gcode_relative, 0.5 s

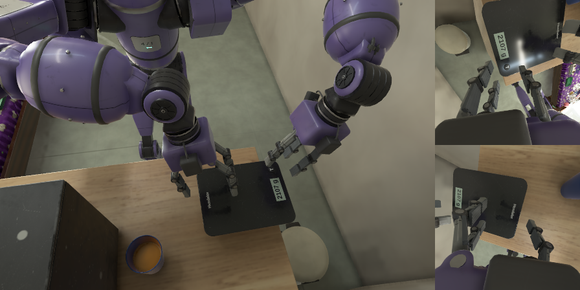R 604 122 131, 26 25 -93, 0 -97 -26, 95. L 565 312 133, 4 -33 -94, 0 -94 33, 55. Camera 831 75 664, -52 14 -84, 18 98 5

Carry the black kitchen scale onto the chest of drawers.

T1 G91 G1 X1.8 Y6.2 Z-4.1 A0.4 B-0.5 C-0.1 S95.0
T2 G91 G1 X6.0 Y-1.5 Z-2.8 A-0.4 B-0.3 C0.0 S54.9
